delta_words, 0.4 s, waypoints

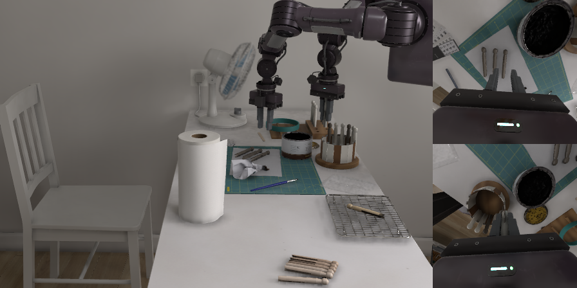R 383 533 1976, 0 100 0, -73 0 68, 12. L 173 569 1991, 0 100 0, 78 0 -63, 26. Base. Camera 687, 0 31 95, 100 0 0

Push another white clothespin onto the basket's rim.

R right 1 down 45 tipaway 0 close 12 L right 0 tipaway 0 B500500500
